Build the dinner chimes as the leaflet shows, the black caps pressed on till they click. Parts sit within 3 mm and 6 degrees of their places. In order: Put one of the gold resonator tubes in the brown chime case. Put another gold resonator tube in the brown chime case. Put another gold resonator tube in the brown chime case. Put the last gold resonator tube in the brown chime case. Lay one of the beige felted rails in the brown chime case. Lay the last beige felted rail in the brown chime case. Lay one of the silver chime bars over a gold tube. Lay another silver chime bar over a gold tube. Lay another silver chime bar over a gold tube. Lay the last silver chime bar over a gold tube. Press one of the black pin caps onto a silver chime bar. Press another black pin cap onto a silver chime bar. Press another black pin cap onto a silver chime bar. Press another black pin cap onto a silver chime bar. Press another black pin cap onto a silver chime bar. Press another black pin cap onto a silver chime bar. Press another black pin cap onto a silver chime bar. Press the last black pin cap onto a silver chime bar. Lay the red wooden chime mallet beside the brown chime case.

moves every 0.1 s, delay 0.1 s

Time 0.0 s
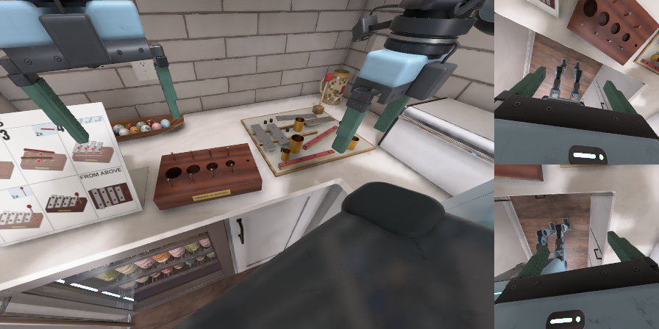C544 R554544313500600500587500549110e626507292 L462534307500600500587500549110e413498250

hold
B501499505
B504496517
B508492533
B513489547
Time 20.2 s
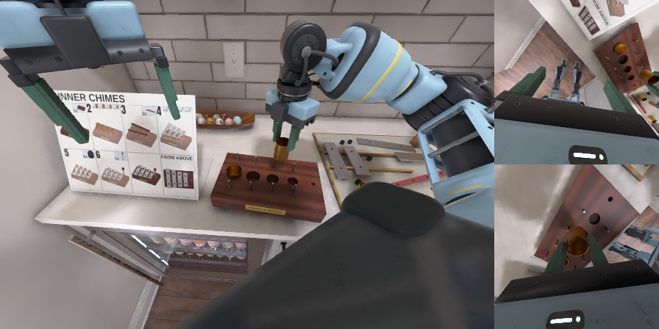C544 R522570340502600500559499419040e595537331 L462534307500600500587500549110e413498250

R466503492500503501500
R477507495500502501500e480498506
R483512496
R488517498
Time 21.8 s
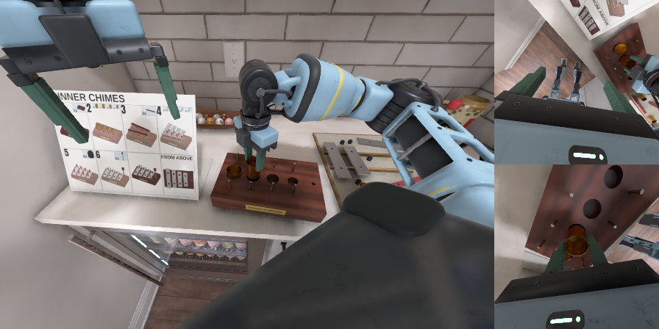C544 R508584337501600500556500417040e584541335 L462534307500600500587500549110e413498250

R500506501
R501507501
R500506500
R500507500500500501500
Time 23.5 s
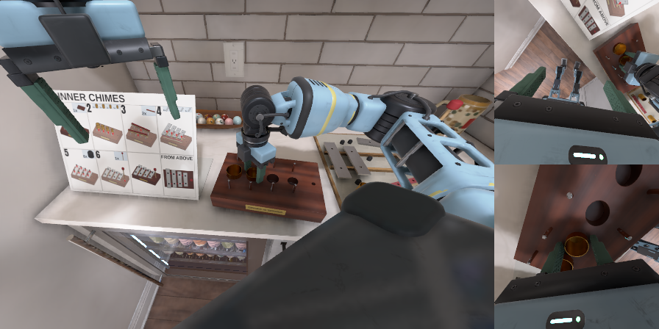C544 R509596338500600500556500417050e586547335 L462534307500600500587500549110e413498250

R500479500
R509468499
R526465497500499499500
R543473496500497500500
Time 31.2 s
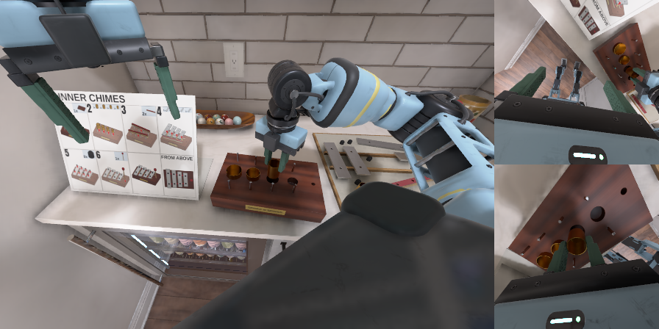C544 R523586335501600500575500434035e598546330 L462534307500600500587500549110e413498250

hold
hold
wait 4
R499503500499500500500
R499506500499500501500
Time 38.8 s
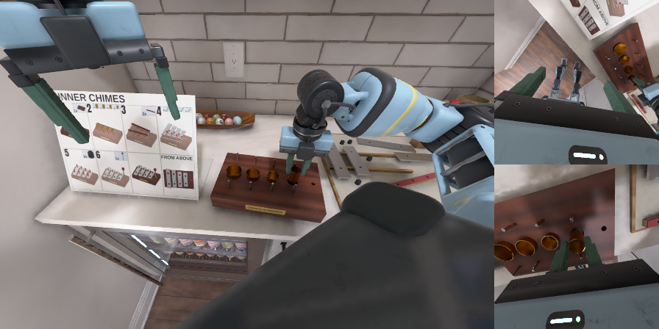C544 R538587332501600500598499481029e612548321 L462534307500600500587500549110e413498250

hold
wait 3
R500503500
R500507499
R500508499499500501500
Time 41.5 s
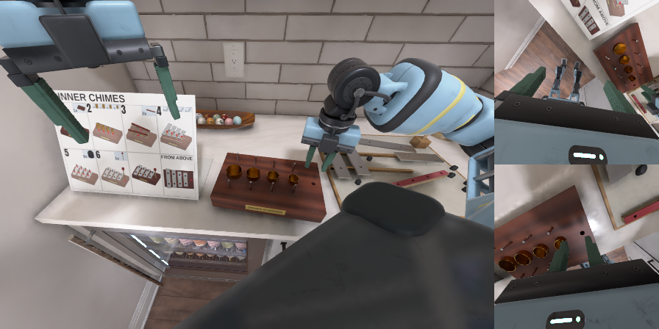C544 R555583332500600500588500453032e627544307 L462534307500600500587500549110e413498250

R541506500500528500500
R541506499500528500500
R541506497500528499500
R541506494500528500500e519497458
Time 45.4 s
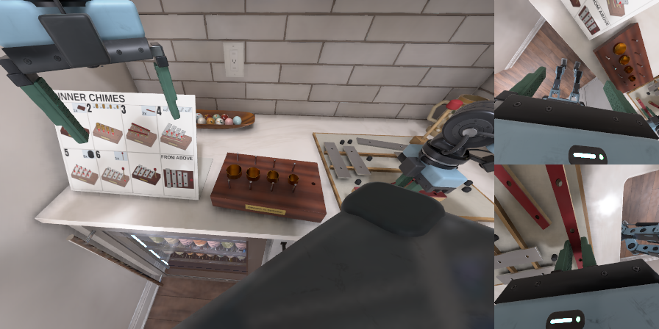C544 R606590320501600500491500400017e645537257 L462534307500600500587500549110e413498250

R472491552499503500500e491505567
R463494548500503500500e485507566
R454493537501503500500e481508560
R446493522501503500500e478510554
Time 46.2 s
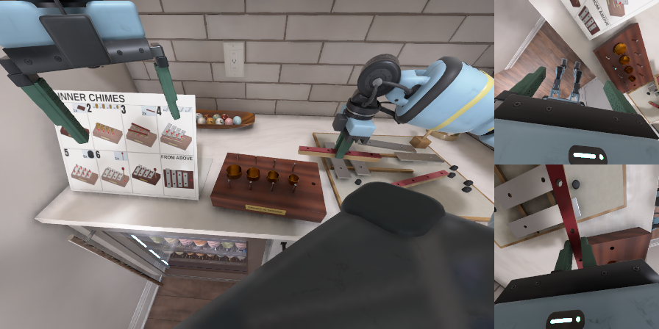C544 R566583346501600499481500402017e626544307 L462534307500600500587500549110e413498250

R439494501500504500500
R439494501500504501500
R441494501500503501500
R445494501500503500500e451499529
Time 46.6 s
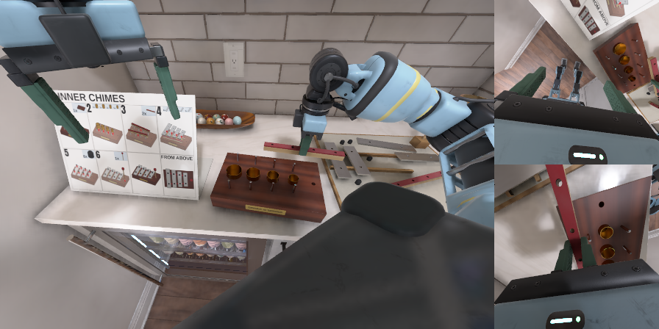C544 R539581347501600499475500403017e606547325 L462534307500600500587500549110e413498250

R454497500501503500500e459495521
R466500500e473493512
R478505500e485495506
R488512501500500501500
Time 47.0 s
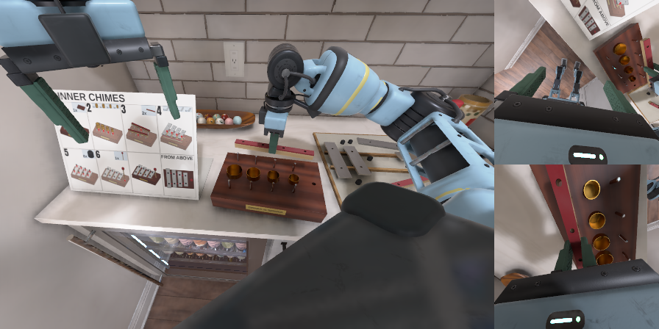C544 R520580348501600500472501404017e592545332 L462534307500600500587500549110e413498250

R495514500
R498506500
hold
hold
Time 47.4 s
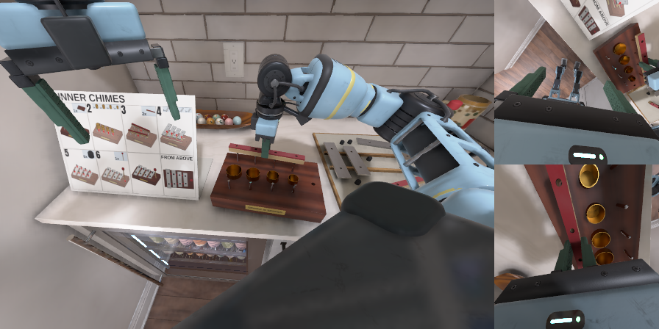C544 R518584348501600500472500404017e591546333 L462534307500600500587500549110e413498250

hold
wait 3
R501503500
R501507500500501499500
R501509500
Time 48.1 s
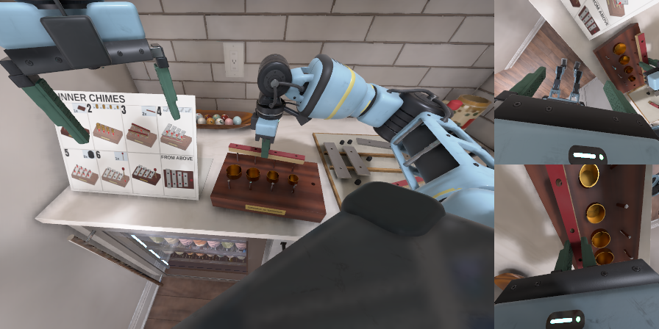C544 R518585348501600500472500404017e592547333 L462534307500600500587500549110e413498250

R500509500
R500513500
R500517500
R500517500
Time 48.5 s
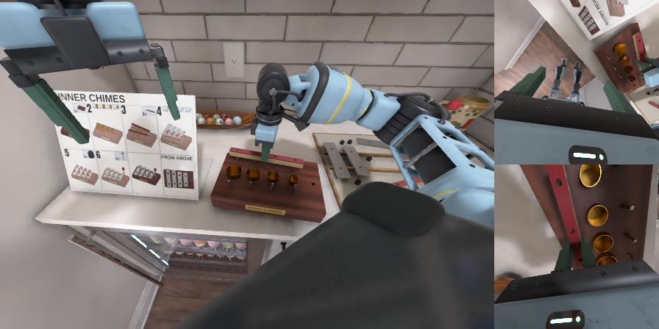C544 R518590348502600500471500404017e592549332 L462534307500600500587500549110e413498250

R500514500
R500508501
hold
hold
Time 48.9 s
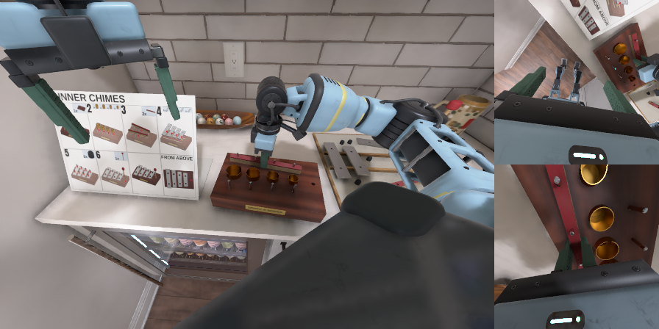C544 R518595348501600500472500404017e592551332 L462534307500600500587500549110e413498250

R500500500500500500510
R500500500500500500509
hold
hold
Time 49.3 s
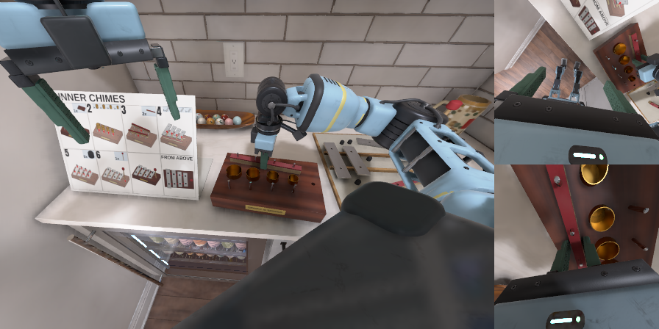C544 R518595348501600500472500404026e592551332 L462534307500600500587500549110e413498250

R500498500
R501487500
R503475500500500500506
R516469499
R533471497500498500500
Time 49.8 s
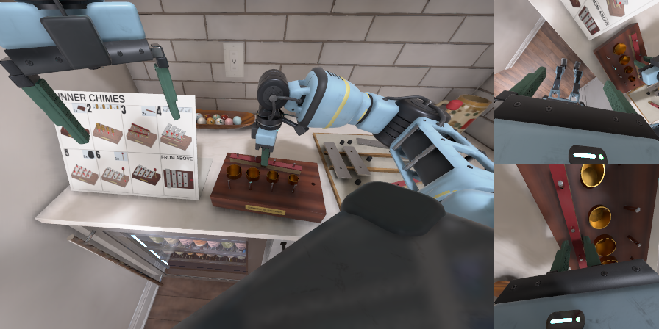C544 R520588348501600500472500404032e594547331 L462534307500600500587500549110e413498250

R549484496500495500500
R558499496500493500500
R560505496500493500500
R560505495500492499500
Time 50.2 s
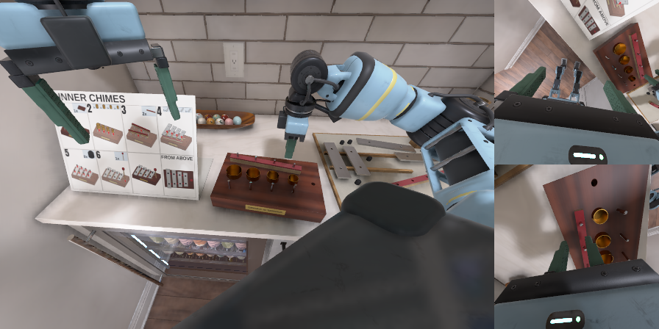C544 R542583346501600500479501402032e615546319 L462534307500600500587500549110e413498250

R560505495500492499500
R560505496499492500500
R560506496499492500500
R560505496500492500500e530494452
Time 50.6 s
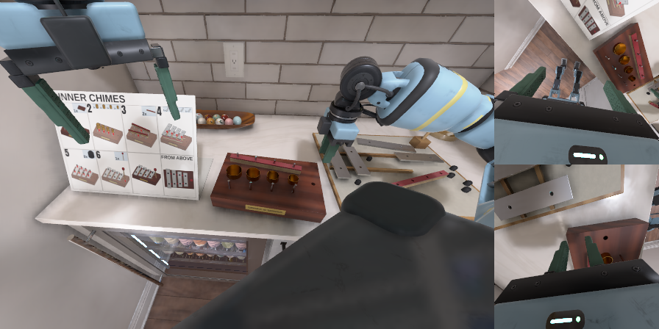C544 R569585344501600500491500400032e633543298 L462534307500600500587500549110e413498250

R560505496500492500500e526497451
R560505496500492500500e520497454
R560505496500492500500e515497458
R560505496500492499500e511498463
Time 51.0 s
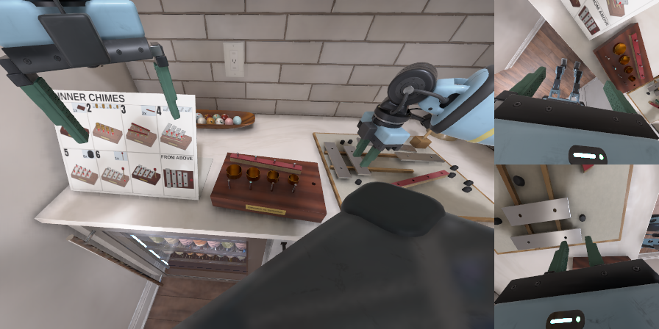C544 R596587341500600500504500400032e642541277 L462534307500600500587500549110e413498250

R560505497500492499500
R560505496500492500500
R560505496500492500500
R558505497501493500500e502500482
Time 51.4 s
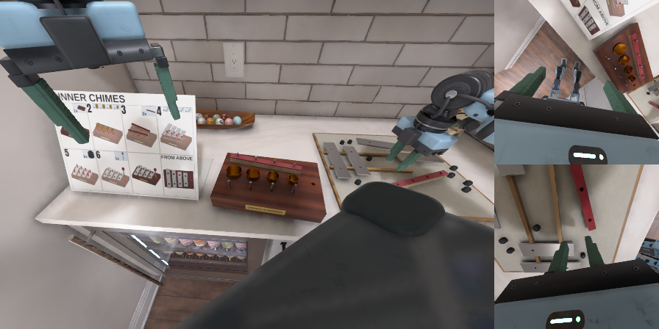C544 R623589339500600500516500401032e644539264 L462534307500600500587500549110e413498250

R549505497500494499500e501502488
R537506497500496499500e501502492
R523510499
R513514500
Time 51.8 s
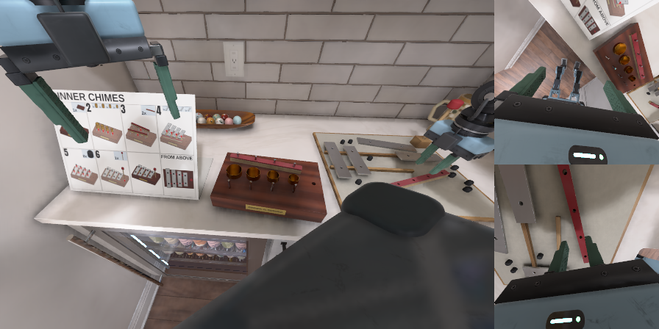C544 R642592337500600500523500403032e645540260 L462534307500600500587500549110e413498250

R505510500
R501503500500499500500
hold
hold
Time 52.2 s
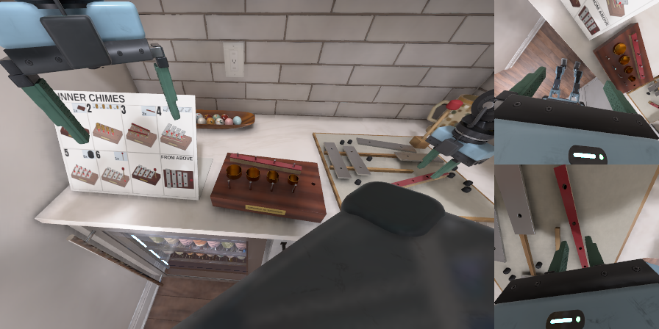C544 R644595337500600499524499403032e645540260 L462534307500600500587500549110e413498250

hold
R500508499
R499516499
R500518499500499499500
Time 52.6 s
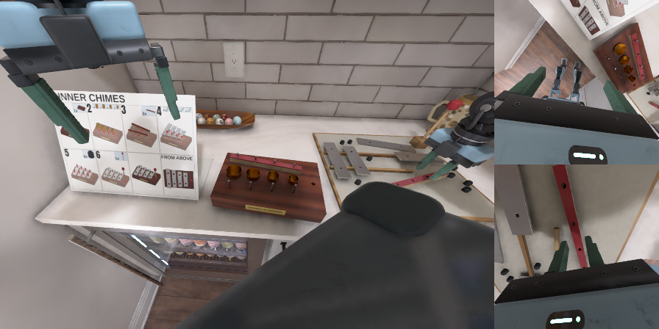C544 R644599336500600499524499403032e645541259 L462534307500600500587500549110e413498250

R500516499
R500514500500500500500e500505501
R500512500
hold
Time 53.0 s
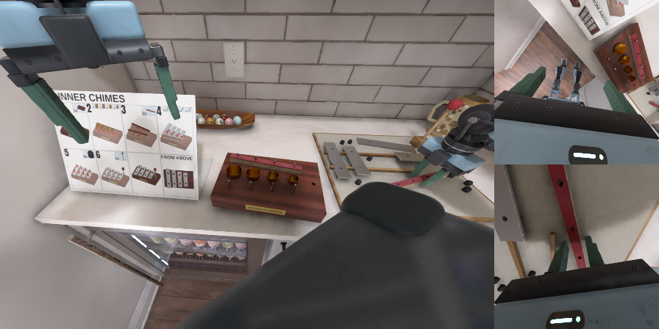C544 R644605336501600499525499403032e645542260 L462534307500600500587500549110e413498250

R500501500
hold
hold
R500500500500500500479
hold
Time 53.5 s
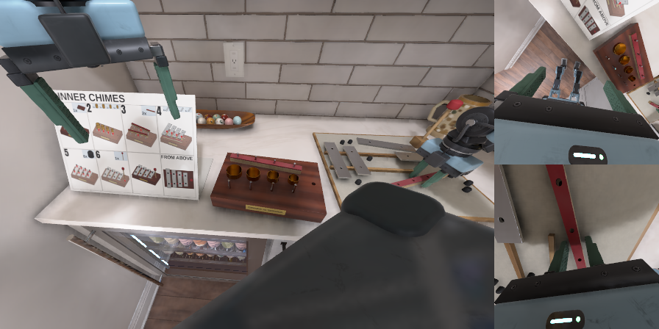C544 R644605336501600499525499403027e645542260 L462534307500600500587500549110e413498250

hold
hold
R500493500
R500481500500500500492
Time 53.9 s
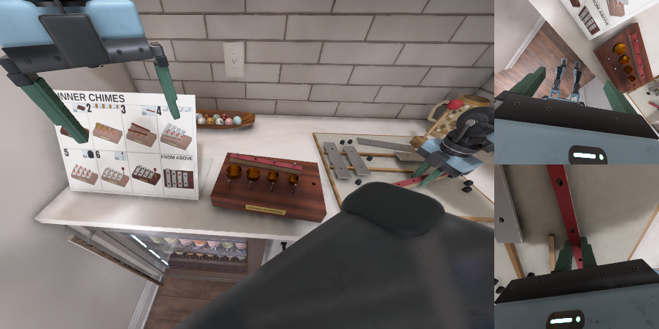C544 R644604336501600499525499403017e645541259 L462534307500600500587500549110e413498250

R493469499
R482460498e500496500
R467465497499501500500e500498502
R451481496499503500500e499499507
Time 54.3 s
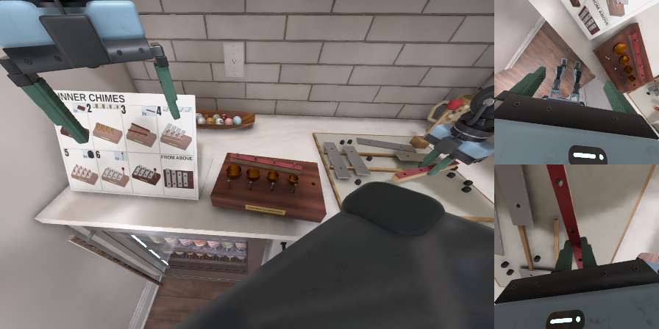C544 R636590336501600500524499403017e645540260 L462534307500600500587500549110e413498250

R442492495499505500500e499500510
R440495494500506500500e499501513
R440495494500505501500e498502519
R439496495500505501500e496501526
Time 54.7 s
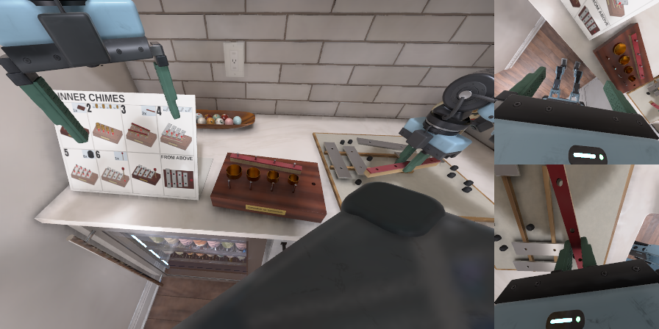C544 R610586334501600499516499401017e644540266 L462534307500600500587500549110e413498250

R439496495500506500500e494502532
R440495495500505500500e490504539
R440495495500505501500
R440495495500506501500
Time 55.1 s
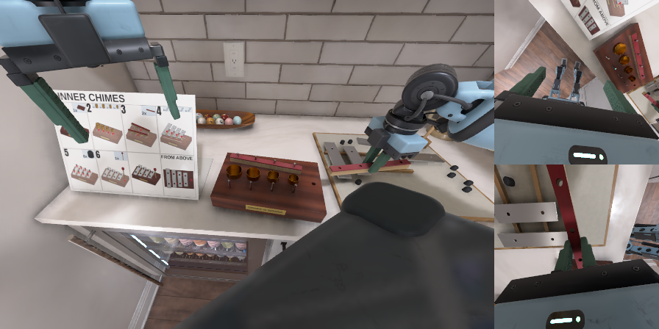C544 R583584332502600500508500400017e640541282 L462534307500600500587500549110e413498250

R440495494499506500500
R440495494500505500500
R441495494500505501500
R441495493500505501500
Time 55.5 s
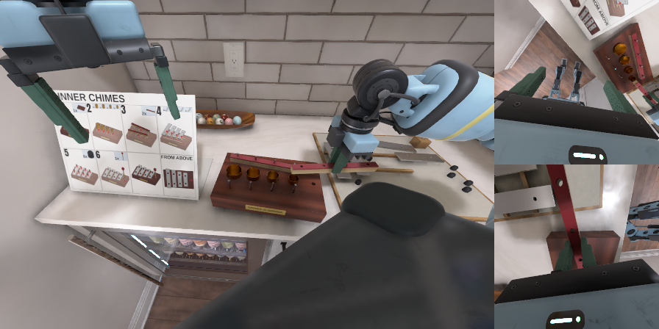C544 R557582330501600500500500400017e627544306 L462534307500600500587500549110e413498250

R441495491500504500500e451503549
R441495490500504500500e447499544
R443495490500504500500
R447496490500504501500
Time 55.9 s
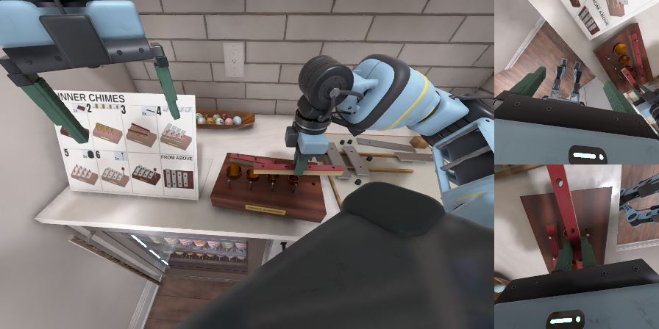C544 R530580327502600500493500400017e604544327 L462534307500600500587500549110e413498250

R455498492500503501500
R467501494
R479506496500501501500
R489512498
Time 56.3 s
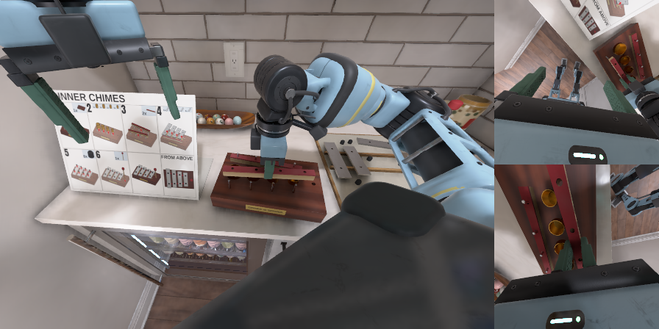C544 R515581324501600500490500400017e588545334 L462534307500600500587500549110e413498250

R496512499500500500500
R499506500
hold
R500500500
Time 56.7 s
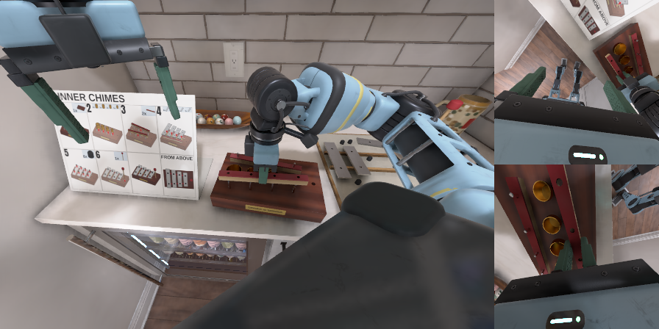C544 R514584324501600500490500400017e587547334 L462534307500600500587500549110e413498250

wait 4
R499504500500500501500
R499507500500500502500
R500508500
R500509500
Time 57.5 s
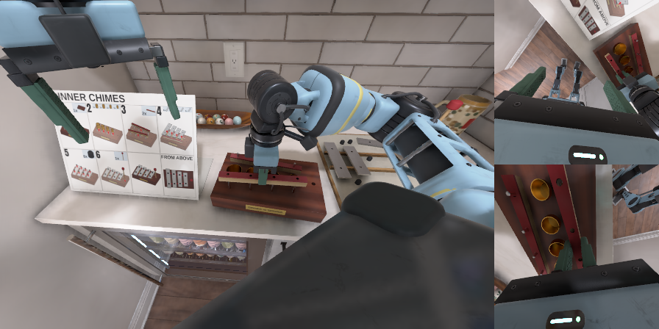C544 R513586324500600500490500400017e588548334 L462534307500600500587500549110e413498250

R500513500
R500516500
R500517500
R500515500
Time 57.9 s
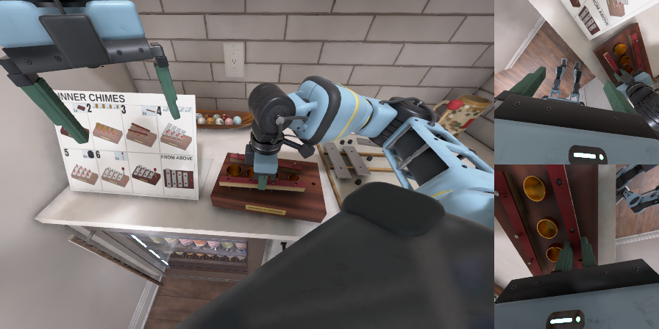C544 R513592324500600500490500400017e589551333 L462534307500600500587500549110e413498250

R500509500
R500502500
hold
hold
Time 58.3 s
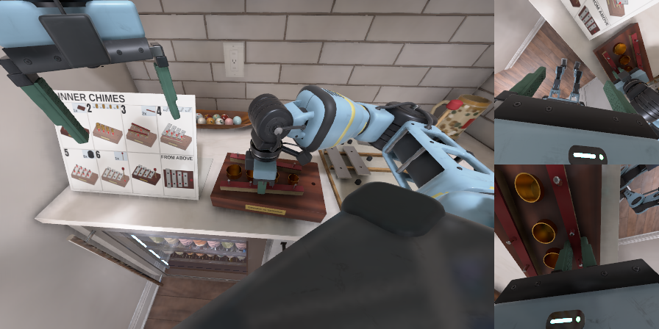C544 R513595324500600500490500400017e589552333 L462534307500600500587500549110e413498250

R500501500500500500510
R500501500500500500509
hold
hold
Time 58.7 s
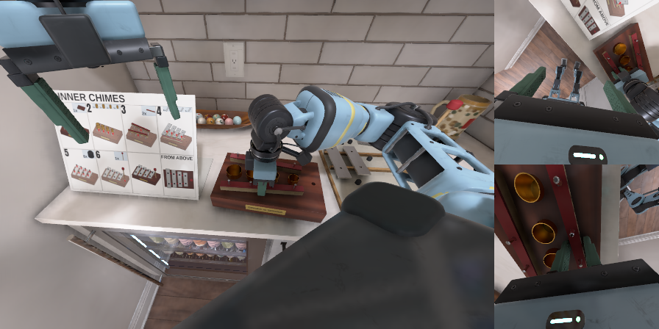C544 R513595324500600500490500400026e589552333 L462534307500600500587500549110e413498250

R500492500
R500479500e499487501
R509470504500500500530
R525469512
